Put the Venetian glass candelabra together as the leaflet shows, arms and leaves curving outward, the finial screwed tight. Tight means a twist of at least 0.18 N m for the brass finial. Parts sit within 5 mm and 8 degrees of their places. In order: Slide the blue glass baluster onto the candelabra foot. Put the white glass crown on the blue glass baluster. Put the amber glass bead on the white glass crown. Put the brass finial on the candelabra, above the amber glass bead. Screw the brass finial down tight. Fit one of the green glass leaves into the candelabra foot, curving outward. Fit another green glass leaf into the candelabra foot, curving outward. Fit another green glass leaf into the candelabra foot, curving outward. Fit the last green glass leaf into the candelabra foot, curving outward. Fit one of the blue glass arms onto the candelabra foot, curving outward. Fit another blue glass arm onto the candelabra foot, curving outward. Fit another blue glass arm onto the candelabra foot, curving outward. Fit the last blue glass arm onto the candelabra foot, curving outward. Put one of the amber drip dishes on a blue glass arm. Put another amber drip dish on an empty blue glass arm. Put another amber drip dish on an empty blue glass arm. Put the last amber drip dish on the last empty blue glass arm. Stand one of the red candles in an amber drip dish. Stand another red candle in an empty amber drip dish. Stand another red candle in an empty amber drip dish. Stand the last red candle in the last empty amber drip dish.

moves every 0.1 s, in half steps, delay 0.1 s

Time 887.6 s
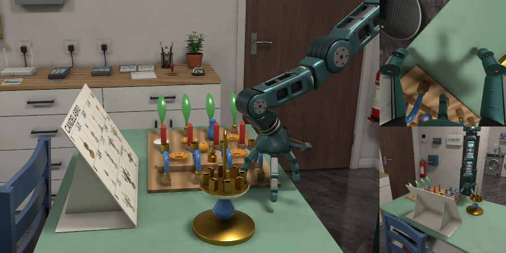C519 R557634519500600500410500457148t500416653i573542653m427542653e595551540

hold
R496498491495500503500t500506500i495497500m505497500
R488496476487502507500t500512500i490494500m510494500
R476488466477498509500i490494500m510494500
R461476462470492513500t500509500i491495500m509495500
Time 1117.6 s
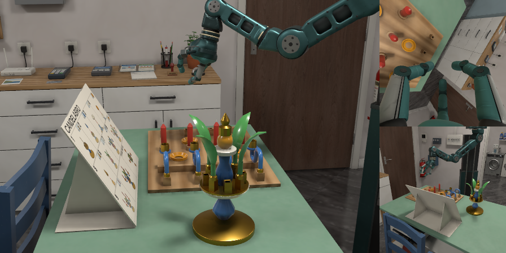C519 R502580617461578549490444582043t500470652i526515652m475515652e580548577

B504499489
R502498498
hold
hold
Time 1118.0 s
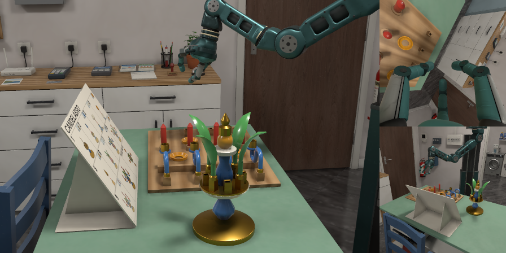C519 R502580619462578550493444582043t500470652i526515652m475515652e578548578

R500500500
hold
hold
hold
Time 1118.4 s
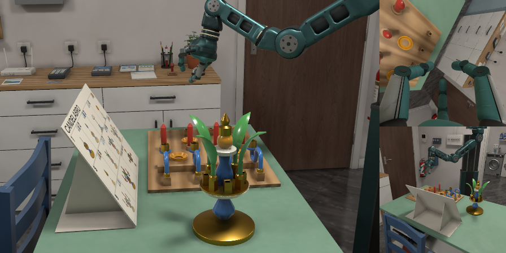C519 R502580620462578550493444582043t500470652i526515652m475515652e578548578

hold
R499504478493504497500 B500500500
R497512451484510493500
R496520425477518491500
R496526411473522490500
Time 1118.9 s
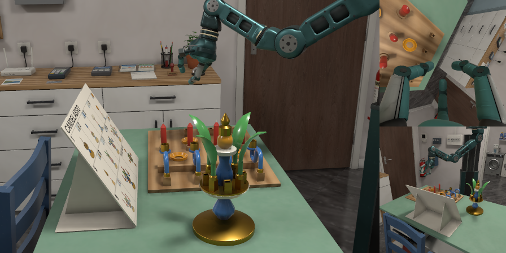C519 R502581615465581547494448585043t500470652i526515652m475515652e577548577

R499530402471524490500
R503534403469524491500
R505538405471524490500
R508538406471524490500
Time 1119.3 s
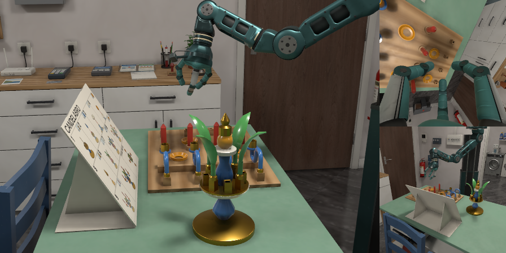C519 R502587596478591535506466594043t500470652i526515652m475515652e575548571

R510538408471526488500
R510540410471526488500
R509546412473524488500
R508550418473524488500
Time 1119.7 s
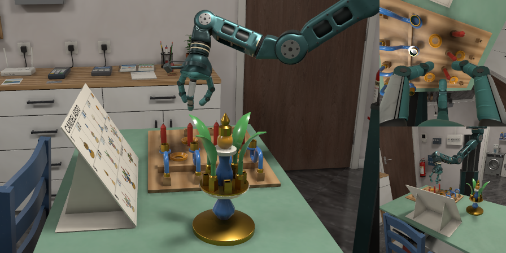C519 R504597574492598516524486596043t500470652i526515652m475515652e576551564

R505554431477524491500
R503556450480522494500
R500548473487516497500
R496534493494510499500
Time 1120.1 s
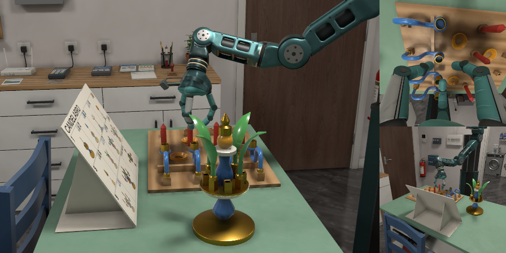C519 R506607561500600503537497593043t500470652i526515652m475515652e577553562

R496516501
R498506502
hold
hold
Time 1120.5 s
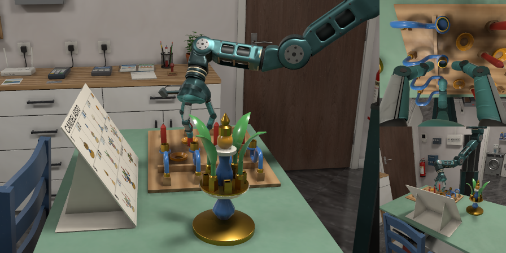C519 R505611560500600500541500591043t500470652i526515652m475515652e577553562

hold
R500518500
R498536500
R498546500500500502500
R498542500
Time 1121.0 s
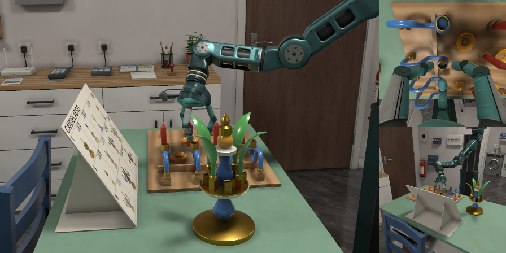C519 R505615560500600500541500591043t500470652i526515652m475515652e576553562

R502534500
R500522500
R500512500
hold
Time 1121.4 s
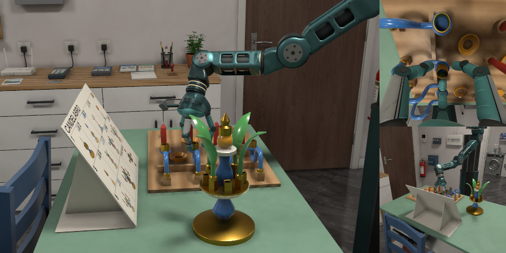C519 R505622560499600500541500591043t500470652i526515652m475515652e576552562

hold
hold
Rt500504500i496497500m504498500
hold
Rt500504500i496497500
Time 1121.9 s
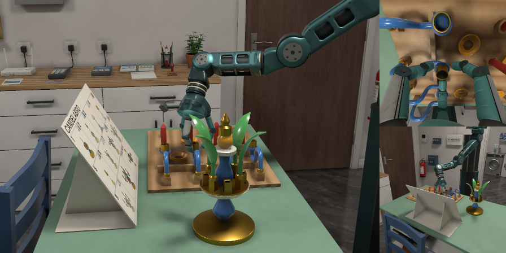C519 R505623560499600500541500591039t500472652i524514653m476514652e576552562

Rt500504500i495497500m504498500
Rt500504500m504498500
Rt500504500i495497500
Rt500504500i495497500m504498500
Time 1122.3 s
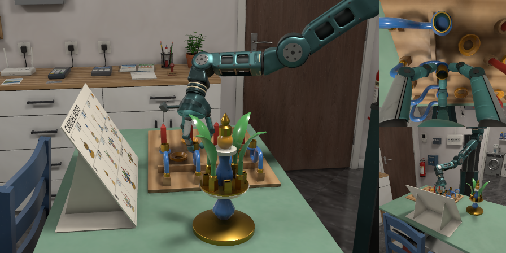C519 R505623560499600500541500591029t500477652i519511653m480511652e576552562

Rt500504500i495497500m504498500
Rt500499500i495497500m504498500
Rt500504498i494497497m505497497
Rt500514493i482490489m517490490
Rt500523488i473485480m526485482
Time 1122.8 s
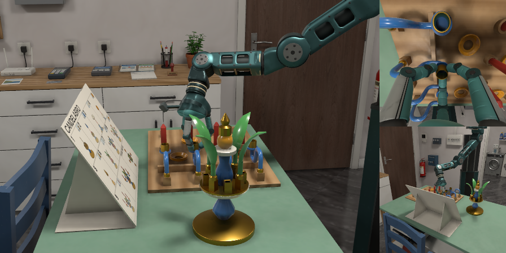C519 R505622560499600500541500591023t500478652i516509653m482510653e576552562

R500490498t500518491i479488486m521488487
R502476498t500517492
R502464500i481489488
R500458502
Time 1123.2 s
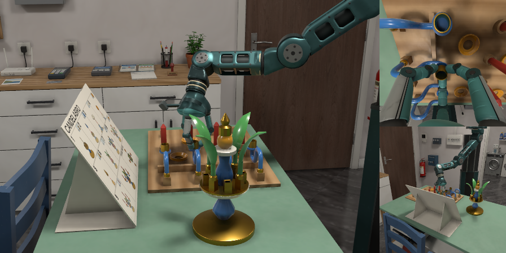C519 R505621560499600500541500591020t500480652i513508651m483510651e576552562

R499452496m521487488
R499446488t500520490i478487485m523486485
R504438470500500498500t500523488i476486483m526484482
R505430450t500525486i473484480m528483479
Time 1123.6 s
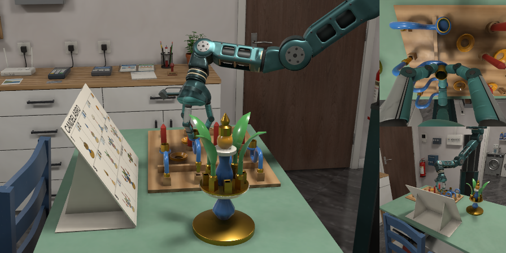C519 R505611559499600501541500591020t500480652i513508651m484509651e577554561

R509428430m528482480
R515430421i474484481m528482480
R520434416498498498500m528482480
R524440415i474484481m528482480
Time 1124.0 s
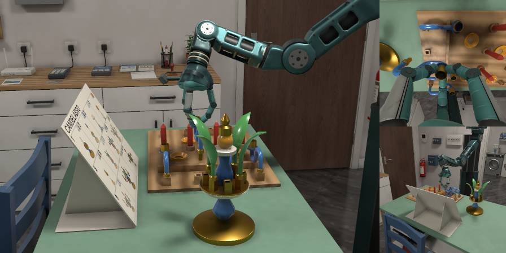C519 R507595544499600501541500591019t500480652i513508651m484509651e578556553

R530450413496500499500i474484481m528482480
R535456410i474484481m528482480
R538470414496500499500i474484481m528482480
R536486422496500499500i474484481m528482480
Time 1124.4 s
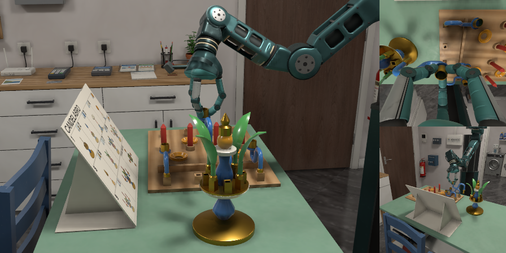C519 R512586529500600499541501591019t500480652i513508651m484509651e579557546

R528504442i474484482m527482480
R515512468i474484482m527481480
R506514488i475484482m527481480
R502510498498500498500i475484482m527481480
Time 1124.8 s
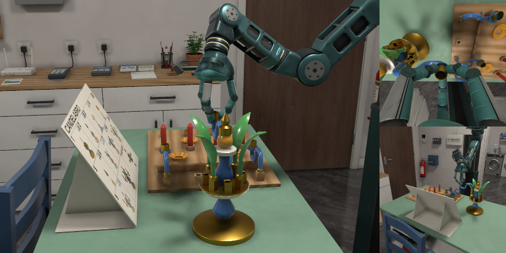C519 R518585516500600497541502591019t500480652i513507651m484509651e582560541

Ri475484482m527481480
R500498500498500500500i475484482m527481480
Ri475484482m527481480
Ri475484482m527481480
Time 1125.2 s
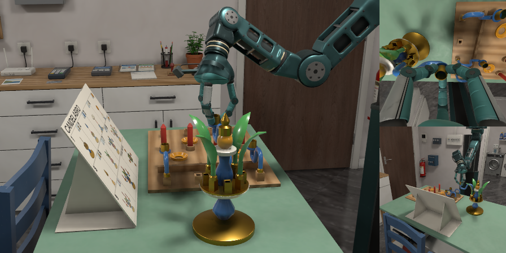C519 R518587516500600497541503591019t500480652i513508651m484509651e583561541

Ri475484482m527481480
Ri475484482m527480480
Ri475484482m527480480
R500500502498500500500i475484482m527480480
R498504502496500499500i475484482m527480480
R499506504494502499500i475484482m527480480
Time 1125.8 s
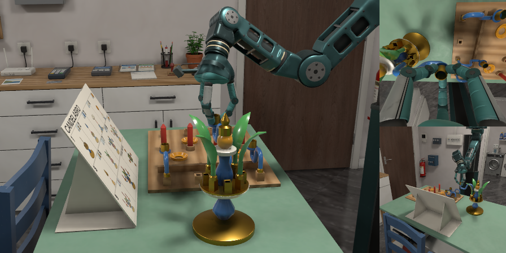C519 R518587516500600496541504591019t500480652i513508651m484509651e583561541

R499508504i475484482m527480480
R501510504i475484482m526480479
R500512502i475484482m526480479
R500514500i476484483m526480480
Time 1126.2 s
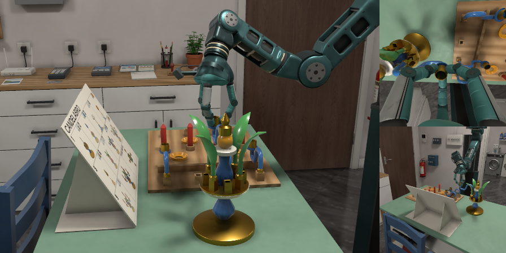C519 R518589516500600493542506591019t500480652i513508651m484509651e584562542

R500514500i476484483m526480480
R502516500i476484483m526479480
R502520500i476484483m526479480
R500520500t499526485i476484483m526479480
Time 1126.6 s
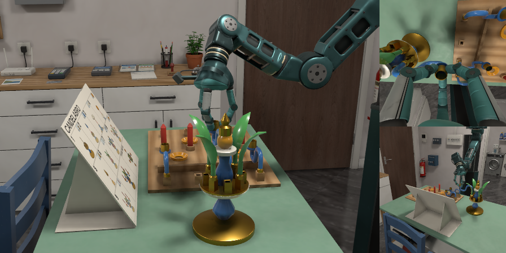C519 R518592516500600493542506591019t500480652i513508651m484509651e585563542

R500518498i476484483m526479480
R500514500498500500500i476484483m526479480
R500508502i476484483m526479480
R500504502496500501500i476484483m526479480
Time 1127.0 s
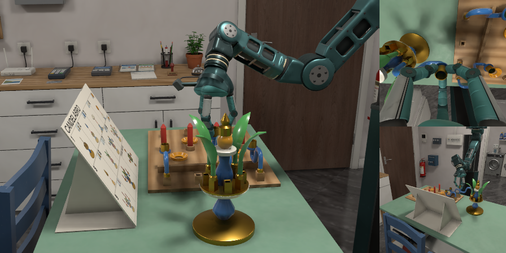C519 R518596516500600493542506591019t500480652i513508651m484509651e586564542

R500502502i476484483m526479480
R500502502496500499500i477484484m526479480
Ri477484484m526479480
Ri477484484m526479480
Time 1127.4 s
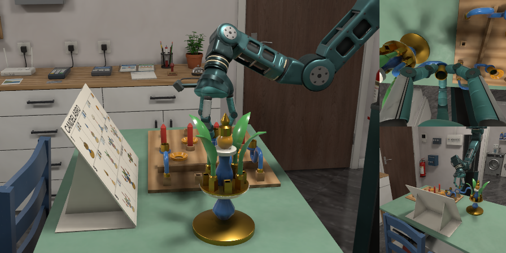C519 R518597517500600491542508591019t500480652i513508651m484509651e586564543

Ri477484484m526479480
Ri477484484m526479480
Rt500514493i488491493m514488491
R500500500500498500500t500499500i499500500m501500500
Ri501500500m499500500
R500500500500500500500t500499500i501501500m499501500
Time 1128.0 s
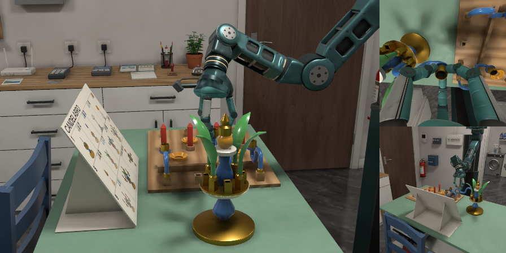C519 R518597517501600491541508591022t500479652i514508652m483510652e586564543

Rt500499499i501501499m499501499
Rt500498499i502501499m498501499
Rt500491500i510506500m493504500
Rt500492501i510506501m493504501
R502486500t500495501
